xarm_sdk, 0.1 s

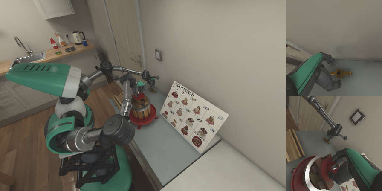R 475 31 249, 1 0 -100, 75 66 1, 32, tips 16 24 124, 24 70 125, 6 71 125, -10 42 56, -22 42 51. L 683 298 61, 0 0 -100, -64 -77 0, 54, tips 15 -12 124, 24 -81 125, 6 -81 125, -10 -40 66, -22 -39 60. Base. Camera 318 -680 831, 20 74 -64, 93 -35 -11
right.set_servo_cartesian([474.9, 31.2, 248.6, 179.7, 0.4, 131.1])
right.set_gripper_position(284)
right.move_thumb(15.5, 23.7, 123.9)
right.move_index(23.8, 70.4, 125.2)
right.move_middle(6.1, 71.1, 125.1)
right.move_ring(-10.5, 42.3, 56.2)
right.move_little(-22.0, 41.7, 51.1)
left.set_servo_cartesian([683.1, 297.9, 60.8, 180.0, 0.0, -39.6])
left.set_gripper_position(479)
left.move_thumb(15.1, -12.1, 123.9)
left.move_index(23.6, -81.1, 125.3)
left.move_middle(6.4, -81.2, 125.2)
left.move_ring(-9.9, -39.9, 66.0)
left.move_little(-21.6, -39.0, 59.6)
base.move(0.0, 0.0, 0.0)

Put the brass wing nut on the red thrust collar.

right.set_servo_cartesian([474.2, 31.3, 248.2, 179.8, 0.4, 131.1])
right.set_gripper_position(155)
right.move_thumb(16.5, 38.7, 119.9)
right.move_index(21.8, 62.4, 123.2)
right.move_middle(6.1, 63.1, 122.1)
right.move_ring(-10.2, 42.2, 56.3)
right.move_little(-21.6, 41.7, 51.2)
left.set_servo_cartesian([682.5, 300.0, 50.3, 180.0, 0.0, -40.6])
left.move_index(23.5, -81.3, 125.3)
left.move_ring(-9.9, -39.8, 66.0)
left.move_little(-21.4, -39.0, 59.6)
